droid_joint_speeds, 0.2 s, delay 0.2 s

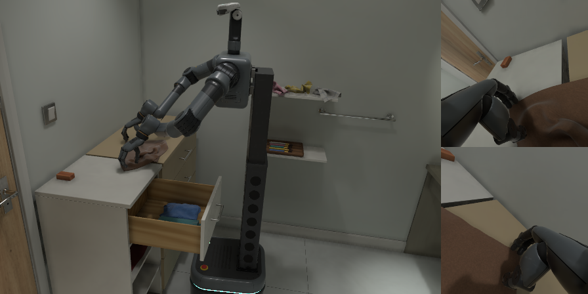R joints 56 40 -90 87 22 -48 86, 617 -66 981, 1 1 -100, 99 11 1, 48, tips 17 15 124, 26 79 125, 6 79 124, -15 79 121. L joints 28 55 -66 107 11 -80 110, 525 242 982, 1 1 -100, -76 -64 -1, 47, tips 17 -15 124, 26 -78 125, 6 -79 124, -15 -79 121. Torso joints 886. Base. Camera -31 1776 1735, 6 -92 -38, -99 -9 5

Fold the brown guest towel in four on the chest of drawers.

[-0.02, -0.03, 0.00, -0.05, -0.03, 0.02, 0.01, 0.51, 0.000, 0.000, 0.000, 0.000, 0.000, 0.000, 0.000, 0.000, 0.000, 0.000, 0.000, 0.000, -0.03, -0.02, -0.03, -0.03, -0.09, 0.02, 0.05, 0.51, 0.000, 0.000, 0.000, 0.000, 0.000, 0.000, 0.000, 0.000, 0.000, 0.000, 0.000, 0.000, 0.000, 0.000, 0.000, 0.00]
